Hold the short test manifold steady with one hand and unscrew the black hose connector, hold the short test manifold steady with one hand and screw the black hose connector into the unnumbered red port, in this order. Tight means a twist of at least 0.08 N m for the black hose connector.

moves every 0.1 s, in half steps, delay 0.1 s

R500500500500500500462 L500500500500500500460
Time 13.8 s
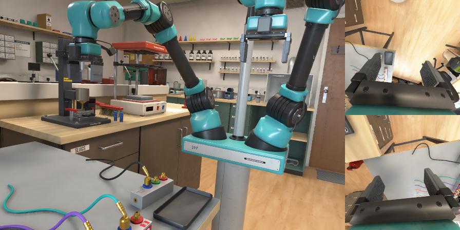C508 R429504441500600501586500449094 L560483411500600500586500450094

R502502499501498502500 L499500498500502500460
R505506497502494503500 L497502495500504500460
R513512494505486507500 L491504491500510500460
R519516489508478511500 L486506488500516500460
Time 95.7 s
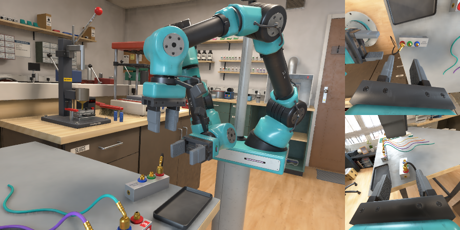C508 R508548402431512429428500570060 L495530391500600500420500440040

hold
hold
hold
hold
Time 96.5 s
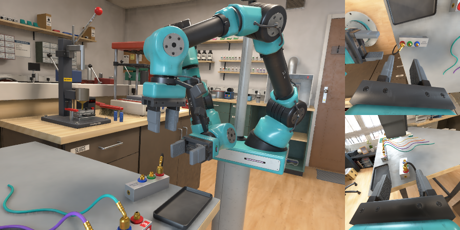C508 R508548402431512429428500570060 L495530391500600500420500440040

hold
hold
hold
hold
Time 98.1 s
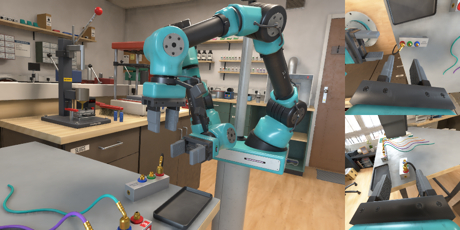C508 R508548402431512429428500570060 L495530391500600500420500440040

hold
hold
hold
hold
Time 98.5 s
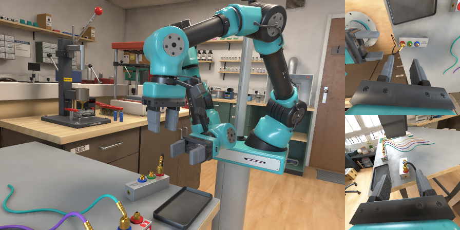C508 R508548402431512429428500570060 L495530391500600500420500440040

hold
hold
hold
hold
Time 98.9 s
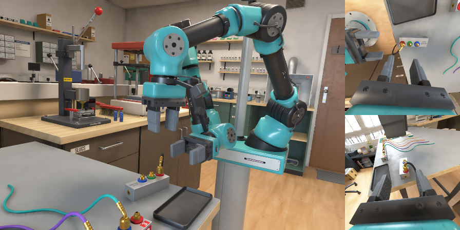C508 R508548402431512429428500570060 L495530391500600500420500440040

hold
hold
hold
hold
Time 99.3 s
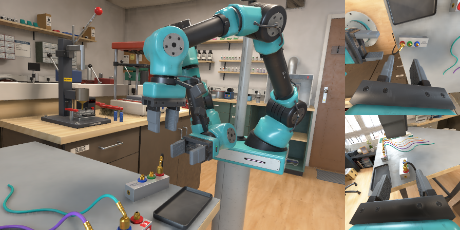C508 R508548402431512429428500570060 L495530391500600500420500440040

hold
hold
hold
hold
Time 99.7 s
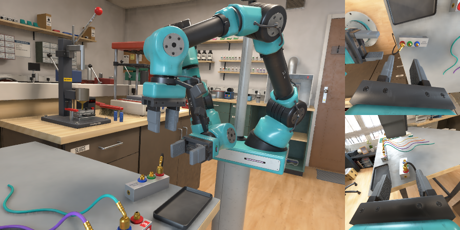C508 R508548402431512429428500570060 L495530391500600500420500440040

hold
hold
hold
hold
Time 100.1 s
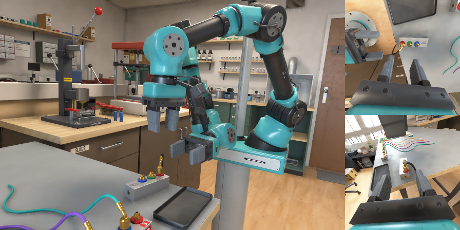C508 R508548402431512429428500570060 L495530391500600500420500440040

hold
hold
hold
hold
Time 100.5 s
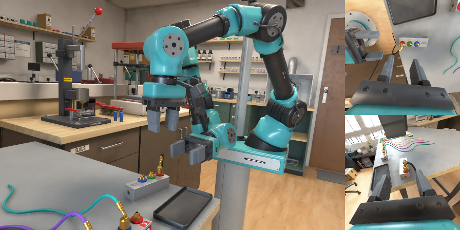C508 R508548402431512429428500570060 L495530391500600500420500440040

done
